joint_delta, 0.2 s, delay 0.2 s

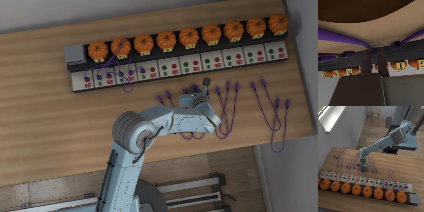R joints 21 63 -43 98 96 74 33, 559 -410 16, 74 -4 -67, 6 100 2, 12. Torso joints 531. Base. Camera 332 -216 1200, 15 -3 -99, -17 -99 0

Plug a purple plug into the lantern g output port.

R513457519547417550413488 B500500500
